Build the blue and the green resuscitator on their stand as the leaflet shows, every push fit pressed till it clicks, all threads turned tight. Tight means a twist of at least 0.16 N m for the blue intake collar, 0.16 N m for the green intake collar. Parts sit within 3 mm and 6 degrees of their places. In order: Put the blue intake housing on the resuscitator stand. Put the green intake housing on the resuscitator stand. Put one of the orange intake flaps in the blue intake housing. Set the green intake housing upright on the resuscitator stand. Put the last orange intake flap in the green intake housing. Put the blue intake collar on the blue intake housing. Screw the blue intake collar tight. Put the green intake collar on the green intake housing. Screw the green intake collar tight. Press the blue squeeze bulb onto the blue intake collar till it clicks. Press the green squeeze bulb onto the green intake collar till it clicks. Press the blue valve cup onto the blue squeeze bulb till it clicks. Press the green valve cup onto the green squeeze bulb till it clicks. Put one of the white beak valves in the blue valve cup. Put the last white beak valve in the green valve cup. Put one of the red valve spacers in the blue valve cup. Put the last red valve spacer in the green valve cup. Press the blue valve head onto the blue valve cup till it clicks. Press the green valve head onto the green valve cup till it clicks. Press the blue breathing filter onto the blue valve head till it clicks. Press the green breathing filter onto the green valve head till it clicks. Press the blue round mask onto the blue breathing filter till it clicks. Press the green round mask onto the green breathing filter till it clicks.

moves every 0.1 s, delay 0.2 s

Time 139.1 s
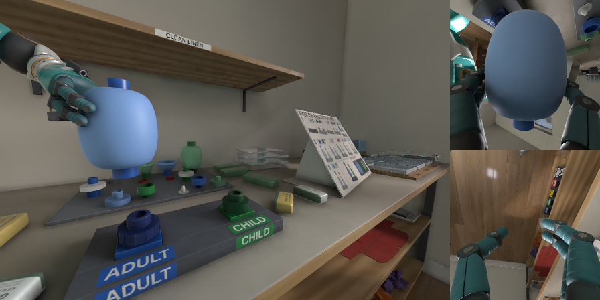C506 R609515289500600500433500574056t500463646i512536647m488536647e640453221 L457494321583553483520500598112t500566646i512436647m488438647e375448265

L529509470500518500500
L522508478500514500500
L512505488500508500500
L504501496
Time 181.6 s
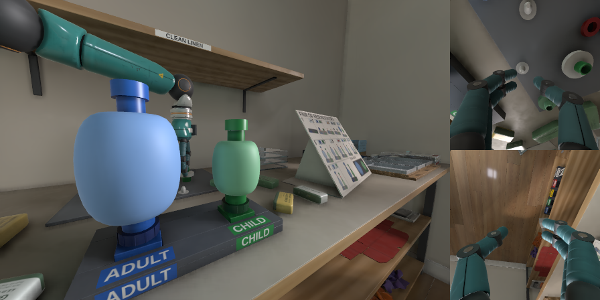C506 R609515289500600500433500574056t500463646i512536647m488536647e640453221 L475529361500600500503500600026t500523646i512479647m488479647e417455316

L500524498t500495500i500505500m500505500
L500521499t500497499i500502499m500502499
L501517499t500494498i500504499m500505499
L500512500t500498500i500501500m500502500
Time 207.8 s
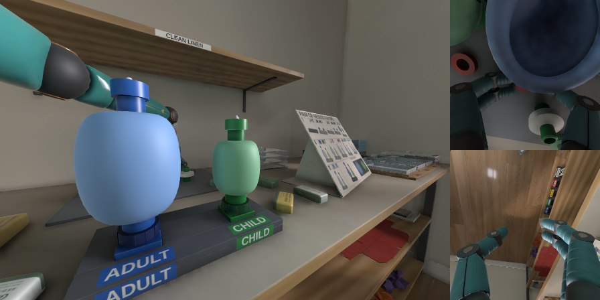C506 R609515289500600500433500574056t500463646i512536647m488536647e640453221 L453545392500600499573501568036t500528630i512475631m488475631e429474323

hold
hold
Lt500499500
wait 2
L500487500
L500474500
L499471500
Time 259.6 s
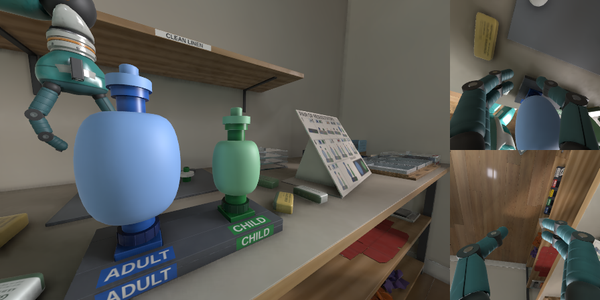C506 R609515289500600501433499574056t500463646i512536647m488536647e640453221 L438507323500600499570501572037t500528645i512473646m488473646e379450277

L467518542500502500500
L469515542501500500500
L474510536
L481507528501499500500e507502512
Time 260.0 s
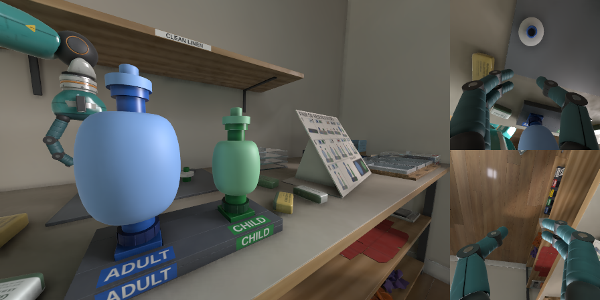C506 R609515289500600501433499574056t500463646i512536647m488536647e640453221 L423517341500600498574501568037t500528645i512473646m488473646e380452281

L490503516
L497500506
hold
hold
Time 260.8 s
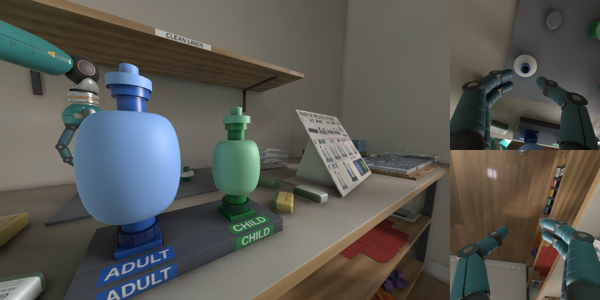C506 R609515289500600501433499574056t500463646i512536647m488536647e640452221 L414520353500600500573500568037t500528645i512474646m488473646e382453286

L499520501t500495500i500504500m500505500
L500516500t500495500i500504500m500505500
L500511500t500495500i500504500m500505500
L500506500t500495500i500504500m500505500
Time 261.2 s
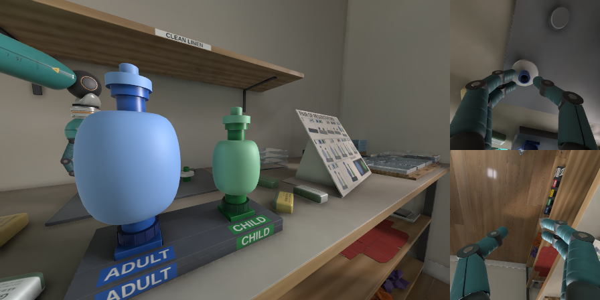C506 R609515289500600500433500574056t500463646i512536647m488536647e640452221 L413530354500600500573500568025t500521645i512478646m488479646e383455288

L500503500t500495500i500504500m500505500
Lt500500501i500504500m500505500
Lt500501500i500504501m500499500
Li500504501m500499500
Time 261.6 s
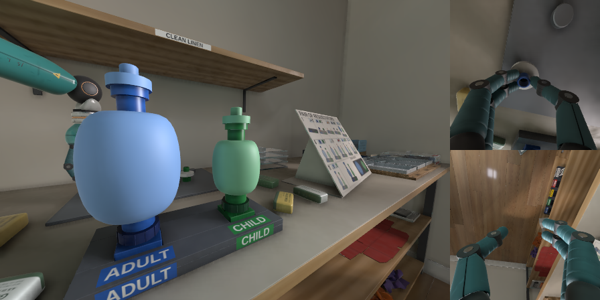C506 R609515289500600500433499574056t500463646i512536647m488536647e640452221 L414532354500600500573500568016t500516646i512483646m488484647e383456288

Li500505500
Lt500493497i500505498m500505498
Lt500481492i500512494m500514495
L500499500t500481492m500514495
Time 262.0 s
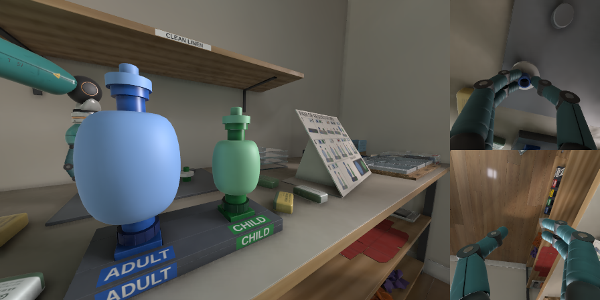C506 R609515289500600500433500574056t500463646i512536647m488536647e640452221 L413532354500600500573500569016t500518646i512487647m488483647e383456288

L500493500t500480491i500515493m500516494
L502485498t500477489i500518492m500518492
L506478487499497500500t500476487i500519491m500520491
L510474476499493500500
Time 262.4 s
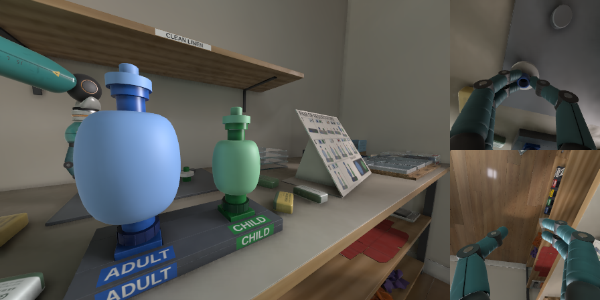C506 R609515289500600500433500574056t500463646i512536647m488536647e640452221 L413530354500600500573500569011t500515645i512487646m488485646e383456288

L515474466500491500500
L519477459500489500500t500475487i500521490m500521490
L521478457499489500500
L522478457499490500500t500472484i500524488m500524488
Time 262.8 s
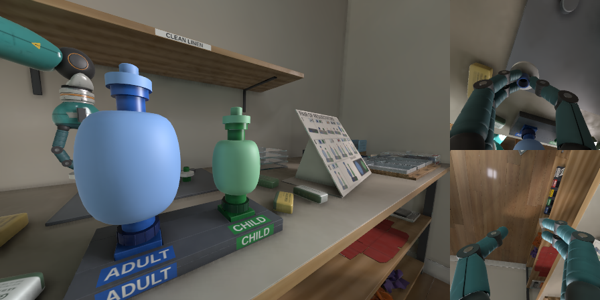C506 R609515289500600500433500574056t500463646i512536647m488536647e640452221 L419519342500600500565501576010t500514644i512487646m488485646e380452281

L523476459499490500500t500469482i500526487m500527487
L523475460499491499500t500468480i500527486m500528486
L524473461499492499500
L525471463499492500500
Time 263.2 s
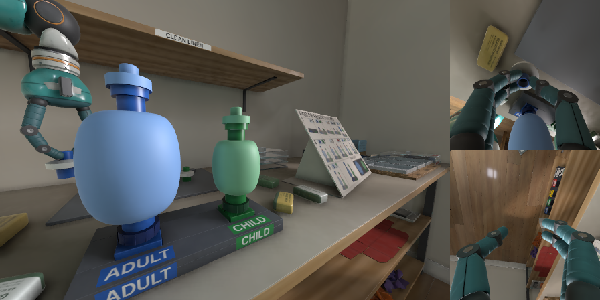C506 R609515289500600500433500574056t500463646i512536647m488536647e640452221 L428509323499600499552501585010t500514644i512487646m488486646e376450271

L526470465499492500500
L527469467498492499500
L528467469498492499500
L530466471499491500500
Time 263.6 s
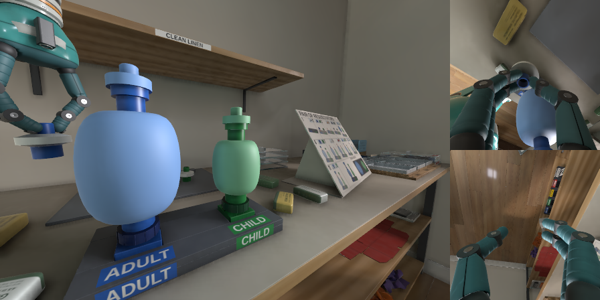C506 R609515289500600500433500574056t500463646i512536647m488536647e640452221 L439496307499600499541501591010t500513644i512488646m488486646e376448269

L531464474499490500500
L533463478498488499500e524487537
L535462483498485499500e531481538
L536462489498483500500e537478537
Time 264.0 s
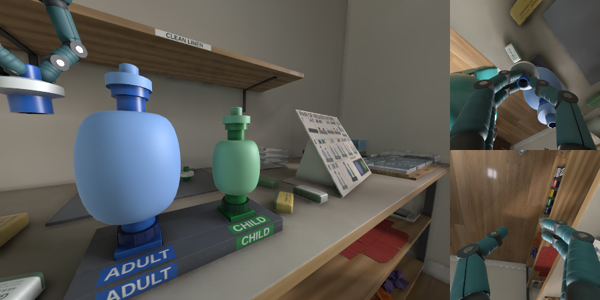C506 R609515289500600500433500574056t500463646i512536647m488536647e640453221 L452481295499600499527501596010t500513644i512487646m488486646e381446279

L537464499498480500500
L538468509499477500500
L537478520499478500500
L532489528499482500500
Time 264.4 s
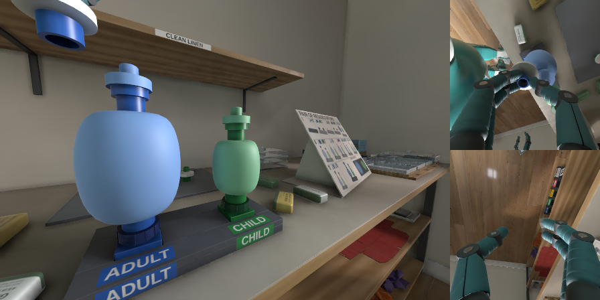C506 R609515289500600500433500574056t500463646i512536647m488536647e640453221 L468465292500600497499503600010t500513644i512487646m488486646e397437295

L523501530499488499500
L514509526500494499500
L506508515t500471483i500526487m500526487
L501503505t500474486i500523489m500524489
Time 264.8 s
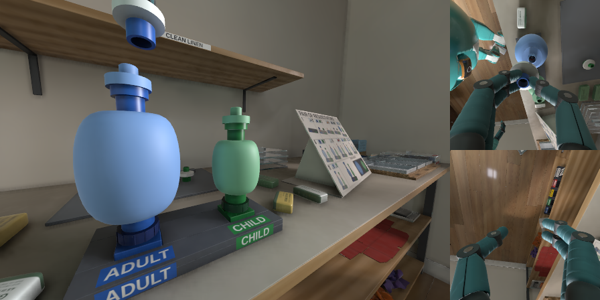C506 R609515289500600500433500574056t500463646i512536647m488536647e640452221 L480462304501600495476505597010t500513644i512488646m488486646e411433304

Lt500478489i500520491m500520491
hold
L500500500
hold
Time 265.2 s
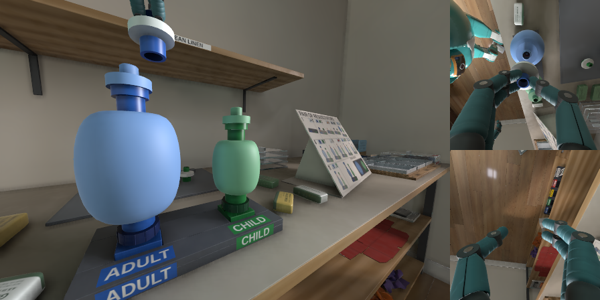C506 R609515289500600501433500574056t500463646i512536647m488536647e640452221 L481463306501600496476504597010t500514644i512487646m488486646e412434306

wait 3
L489501498
L480502495
L481505496
L487509498
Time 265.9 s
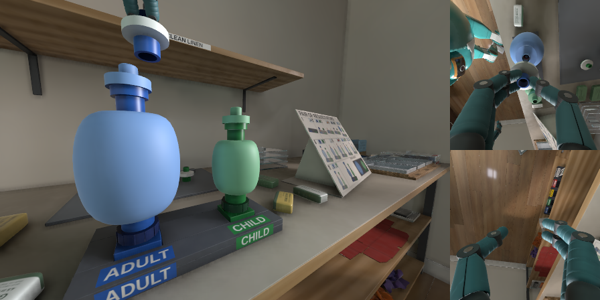C506 R609515289500600500433499574056t500463646i512536647m488536647e640452221 L478463306501600496475504597010t500514644i512487646m488486646e410435305

L494510499
L499509499e496500497
L501509500
L500509500
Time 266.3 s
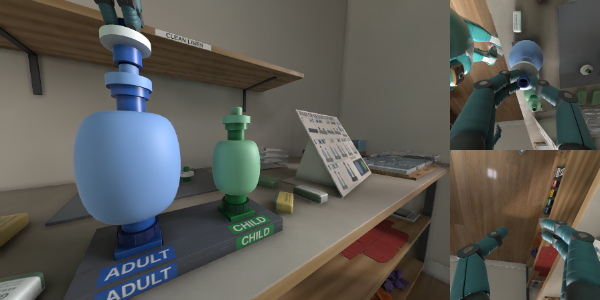C506 R609515289500600500433499574056t500463646i512536647m488536647e640452221 L473467305501600496476504597010t500514644i512487646m488486646e404437302

hold
hold
hold
L500504500
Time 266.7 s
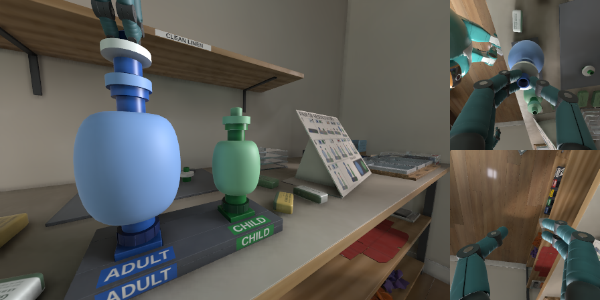C506 R609515289500600500433500574056t500463646i512536647m488536647e640453221 L473470305501600496476504597010t500514644i512487646m488486646e403438301

L500508500
L500510500
L500513500t500475487i500522489m500523489
L500516501t500470482i500524488m500525488
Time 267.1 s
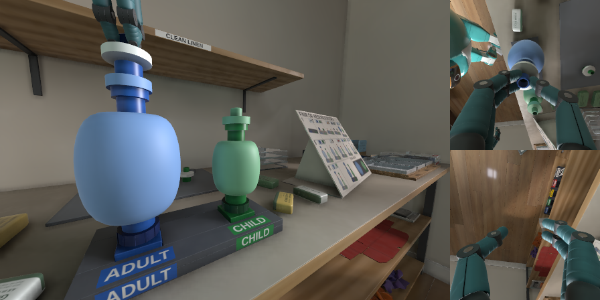C506 R609515289500600501433499574056t500463646i512536647m488536647e640453221 L473471305502600496476504597010t500514644i512488646m488486646e402438301

L499519501t500467479i500526486m500527486
Li500526487m500527487
L499519501t500468480
hold
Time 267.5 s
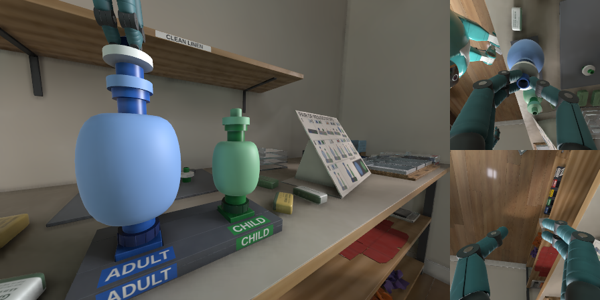C506 R609516289500600501433499574056t500463646i512536647m488536647e640453221 L473472305502600497475503597010t500514644i512488645m488486645e402439301

hold
L500501502500500500500
R500500502
R500500501
hold
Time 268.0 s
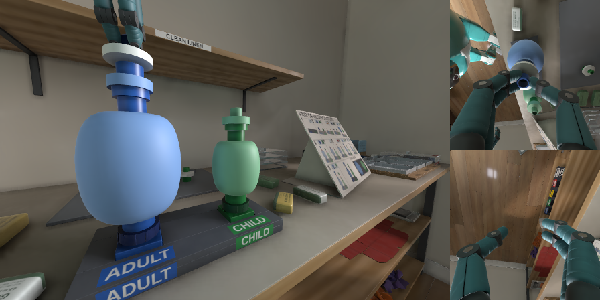C506 R609515289500600500433500574056t500463646i512536647m488536647e640453221 L474471305502600497475504597010t500514643i512488645m488486646e402438301

hold
L499501501
L499499499500500501500
L499497498499500502500
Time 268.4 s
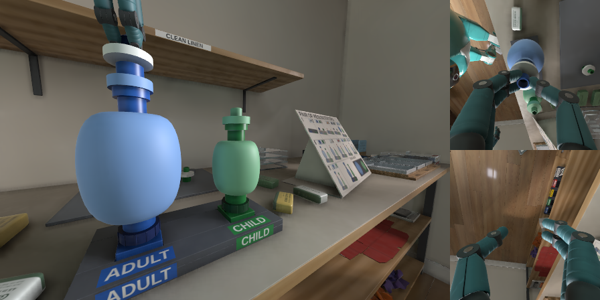C506 R609515289500600501433499574056t500463646i512536647m488536647e640453221 L474471305502600497475504597009t500514643i512488645m488486646e402439301

L499496498t500470483i500525488m500525488
Lt500470482m500526487
L500499500t500468481i500526487m500527487
Li500526486
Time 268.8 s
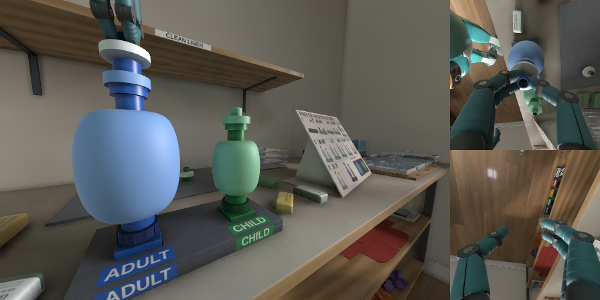C506 R609516289500600500433500574056t500463646i512536647m488536647e640453221 L473471304501600496475504597010t500514644i512488646m488486646e403438301

Lt500475487i500520491m500521491
L500500500t500491496i500507497m500508497
L500502500t500501500i500499500m500499500
Lt500502500i500498500m500498500
Lt500502500i500497500m500497500
Lt500503500i500496500m500496500
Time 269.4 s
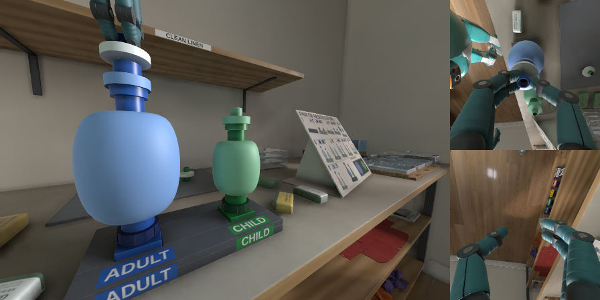C506 R609516289500600500433500574056t500463646i512536647m488536647e640453221 L473471304501600496475504597012t500515644i512487646m488485646e403438301

Lt500511500i500488500m500490500
Lt500512500i500488500m500490500
Lt500508501i500492500m500493500
hold
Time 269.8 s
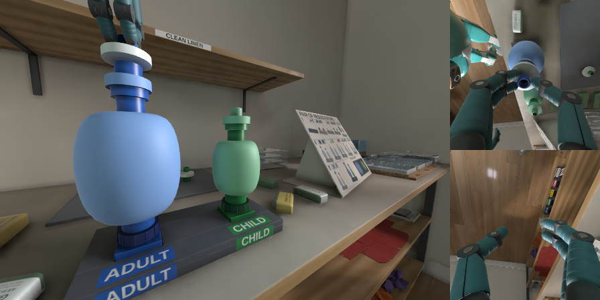C506 R609516289500600500433500574056t500463646i512536647m488536647e640453221 L473471304501600496475504597022t500520644i512481646m488480646e403438301

hold
hold
L499489502
L496479506
L489483517
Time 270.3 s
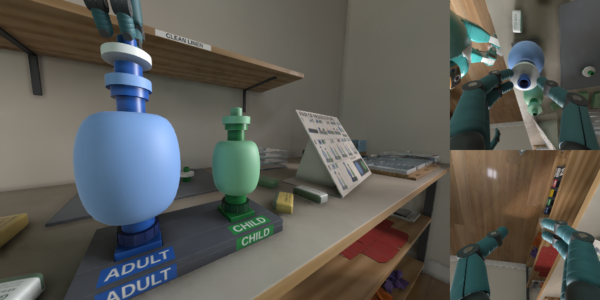C506 R609516289500600500433500574056t500463646i512536647m488536647e640453221 L473471304501600496475504597038t500528645i512473646m488473646e403438301

L482494529
L477506537501498500500
L475515539501497500500
L476526533501494500500
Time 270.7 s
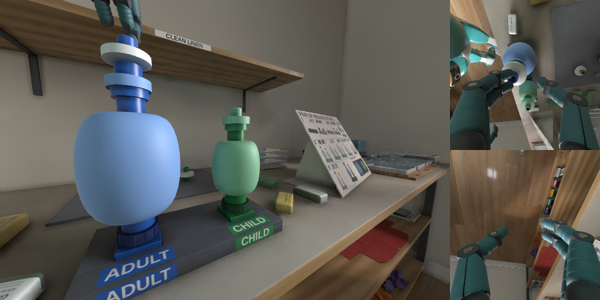C506 R609516289500600501433499574056t500463646i512536647m488536647e640453221 L469465312501600496475504597038t500528645i512473646m488473646e402439301

L480535526501491501500
L489543518501493501500e487510492
L498548512502496500500
L507548512502502500500
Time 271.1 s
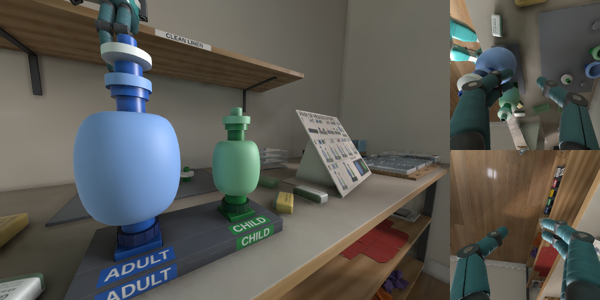C506 R609516289500600501433499574056t500463646i512536647m488536647e640453221 L459476326501600497467504594038t500528645i512473646m488473646e395445298

L513546516501508500500
L517543522501513500500
L518539528501516500500
L517534533501516500500
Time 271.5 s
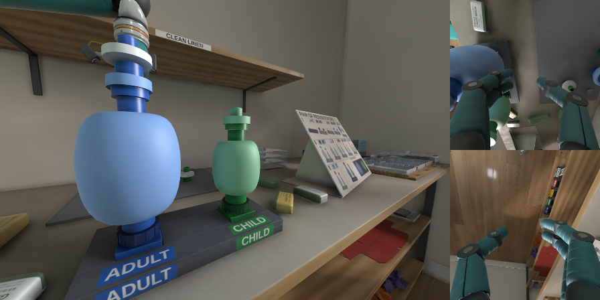C506 R609515289500600501433499574056t500463646i512536647m488536647e640453221 L461497332501600498469502595038t500528645i512473646m488473646e395450300

L515529538501515500500
L512523543501513500500e525511520
L509519546501510500500
L506514548501507500500
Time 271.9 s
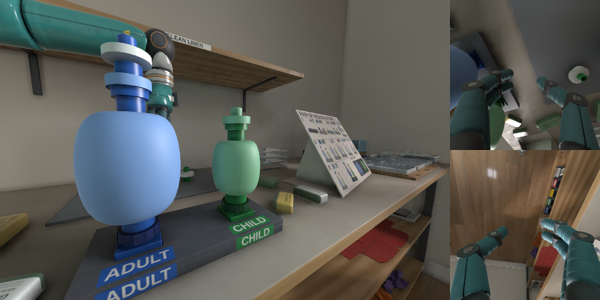C506 R609515289500600500433500574056t500463646i512536647m488536647e640453221 L468512347500600498493502600038t500528645i512473646m488473646e404457309

L502511550501504500500
L500506551
L499503549502500500500
L498501541
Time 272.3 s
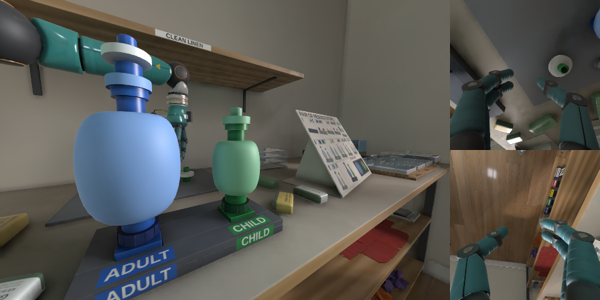C506 R609516289500600500433500574056t500463646i512536647m488536647e640453221 L471519368500600498504502600038t500528645i512473646m488473646e416462318

L498499531501499500500
L498498518
L499499507501499500500
hold
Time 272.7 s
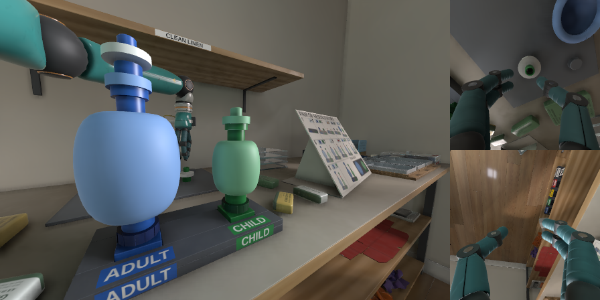C506 R609516289500600500433500574056t500463646i512536647m488536647e640453221 L470521386500600499504501600038t500528645i512473646m488473646e431465323

hold
hold
hold
hold
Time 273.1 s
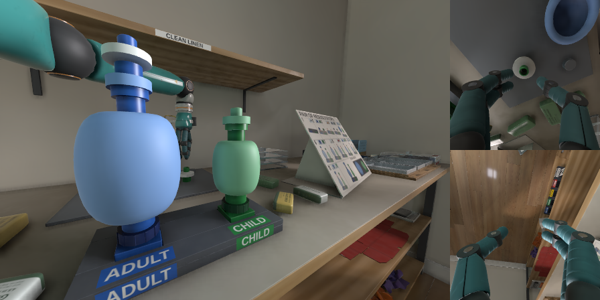C506 R609516289500600500433500574056t500463646i512536647m488536647e640453221 L470521388500600500503500600038t500528645i512473646m488473646e433465323

hold
L500500499
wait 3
L501510500t500496500i500504500m500504500
L502520500
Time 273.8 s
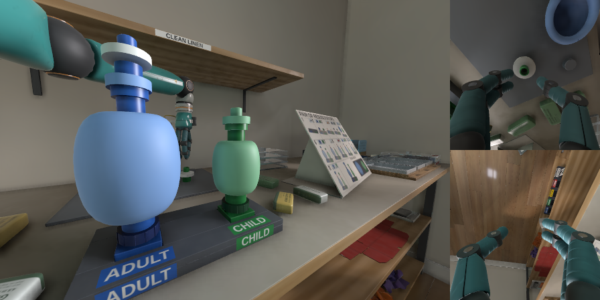C506 R609516289500600500433500574056t500463646i512536647m488536647e640453221 L470521388500600500503500600038t500528645i512473646m488473646e432465323

L501523500499500500500t500496500
L500519500t500496500i500504500m500504500
L500515500t500496500i500504500m500504500
L500511500t500496500
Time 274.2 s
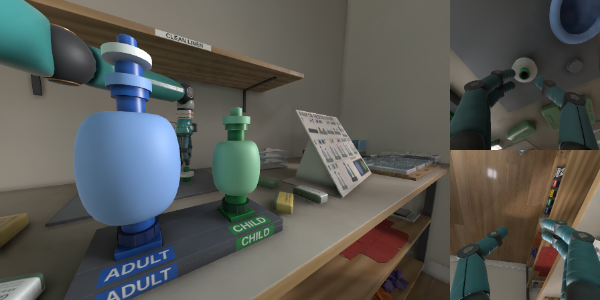C506 R609516289500600500433500574056t500463646i512536647m488536647e640453221 L470527388500600499503501600031t500525645i512477646m488476646e433468323

L500506500t500496500i500504500m500504500
L500503500t500496500i500504500m500504500
Lt500496500
Lt500496500i500504500m500504500
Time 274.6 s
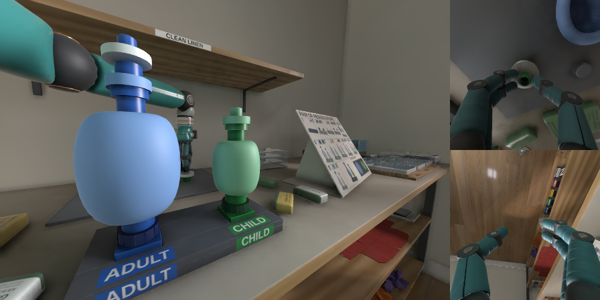C506 R609516289500600500433500574056t500463646i512536647m488536647e640453221 L470532388500600499503501600022t500520645i512481646m488480646e433470324

Lt500496500i500504500m500504500
Lt500501500i500499500
Lt500494498i500504499m500503499
Lt500480490i500515494m500513494
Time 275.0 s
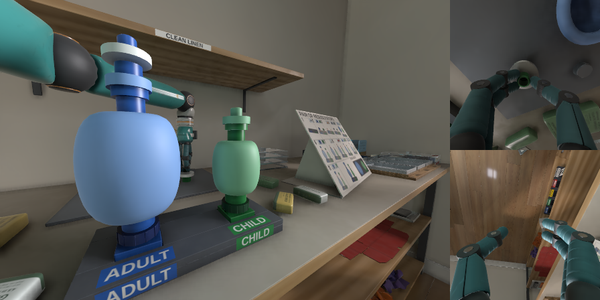C506 R609516289500600500433500574056t500463646i512536647m488536647e640453221 L470533388500600499503501600015t500516646i512484646m488484646e433470324

L500499500t500473486i500520492m500519492
L500493499t500476487i500519491
L501485497i500520491m500519492
L505480485500499500500t500477488
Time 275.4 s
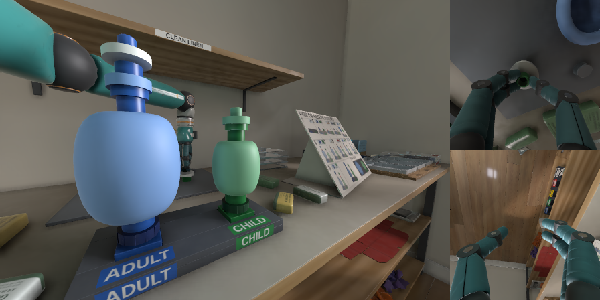C506 R609516289500600500433500574056t500463646i512536647m488536647e640453221 L470532388500600499503501600011t500514644i512485646m488486646e433470323

L510478472500497500500
L514480461500495500500
L517483455499495500500t500474486i500522490m500521490e478485491
L519484453499494500500t500471483i500525488m500524488
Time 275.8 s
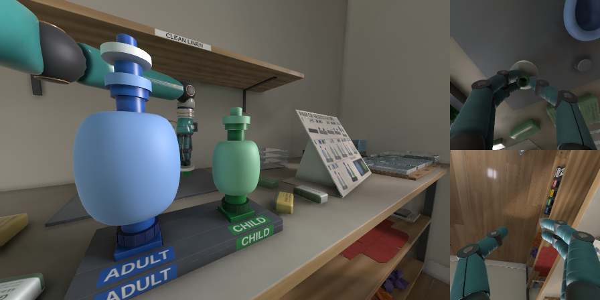C506 R609516289500600500433500574056t500463646i512536647m488536647e640453221 L473525381500600500501500600010t500513644i512485646m488486646e427466322

L520483453499493500500t500468480i500527486m500527486
L520479455499492499500
L521475458499491499500
L522469464499490500500
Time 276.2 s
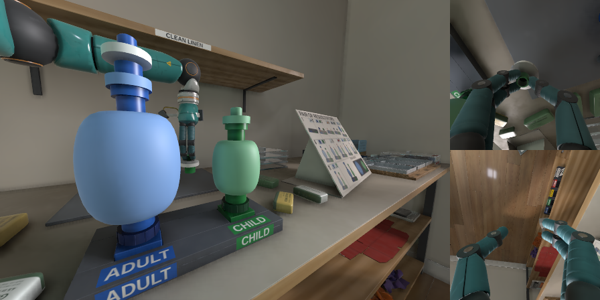C506 R609515289500600500433499574056t500463646i512536647m488536647e640453221 L480517361500600500492500600010t500513644i512485646m488486646e419460318

L522463470499489500500
L522457478498487499500
L521454484498486499500e519476500
L520452488499485500500
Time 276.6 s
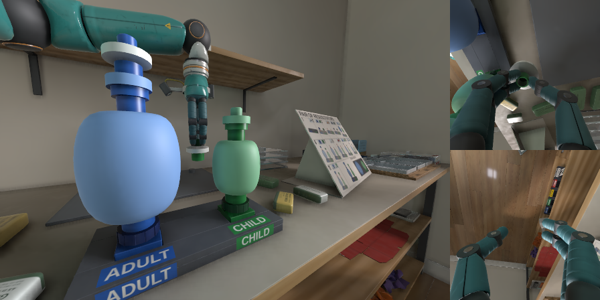C506 R609515289500600500433500574056t500463646i512536647m488536647e640453221 L490503344500600500477501597010t500513644i512485646m488486646e420453318

L520452490499484500500
L521453489499483500500
L521457486499481500500e522469492
L523471485499476499500e519471491
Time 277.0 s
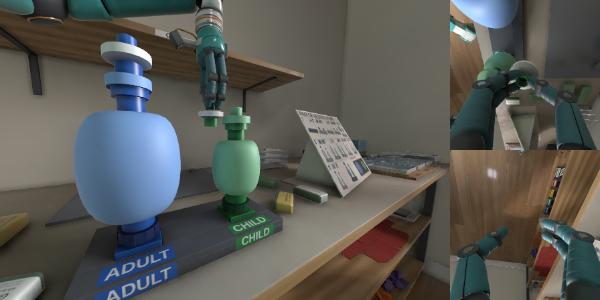C506 R609515289500600500433500574056t500463646i512536647m488536647e640453221 L499482338501600498455502589010t500513644i512485646m488486646e429443317

L525487487500473499500
L523504491499475499500
L519513495499479499500
L510511498500487499500t500469481i500528486
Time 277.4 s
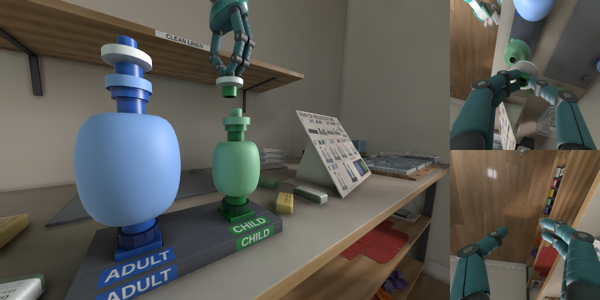C506 R609516289500600501433500574056t500463646i512536647m488536647e640453221 L509470332502600498427503568010t500513644i512485646m488486646e439433315

L504504499500495500500
hold
hold
hold
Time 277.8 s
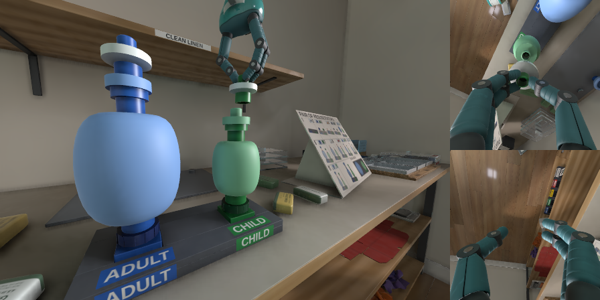C506 R609516289500600500433500574056t500463646i512536647m488536647e640453221 L514473331503600497414504551010t500513644i512486646m488486646e442433315

hold
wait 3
L494502492500500499500
L489504484499500498500
L490506486
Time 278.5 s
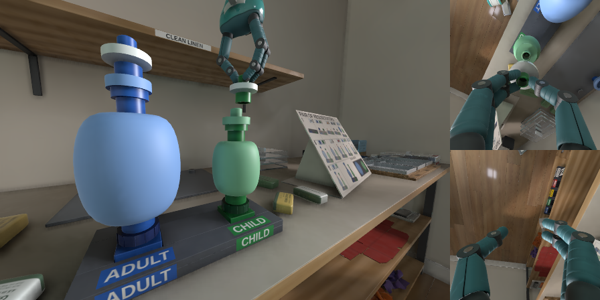C506 R609516289500600500433500574056t500463646i512536647m488536647e640453221 L514473331503600497414504552010t500513644i512486646m488486646e442433315

L494509491
L497510496
L499510499499500500500
L500509500
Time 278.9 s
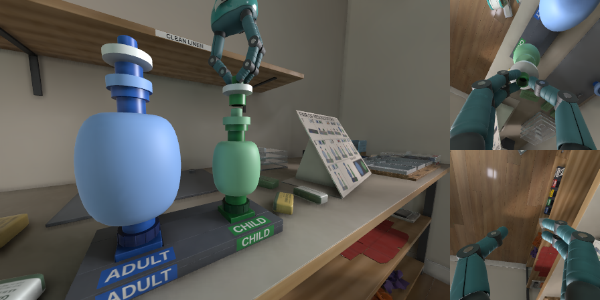C506 R609516289500600501433499574056t500463646i512536647m488536647e640453221 L511476325505600497414506551010t500513644i512486646m488486646e436434315

L500508500
L500505500
hold
hold
